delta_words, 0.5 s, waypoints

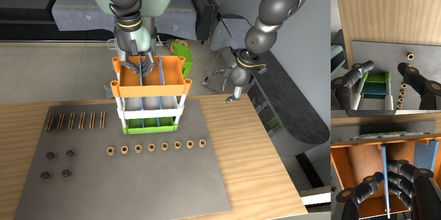R -48 378 418, 13 99 3, 98 -13 14, 3, tips 0 -12 145, 23 9 147, 0 8 147, -23 8 147. L 279 472 415, 0 100 0, 11 0 -99, 38, tips 0 29 145, 23 -103 129, 0 -27 147, -23 -102 129. Base. Camera 1458, 7 82 56, 100 -9 0

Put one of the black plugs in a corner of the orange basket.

R left 2 up 36 near 1 ccw 3 tipleft 1 open 17t500493500i500510500m500510500r500510500 L right 0 close 1t500500500i500501500m500500500r500500500 B500500500
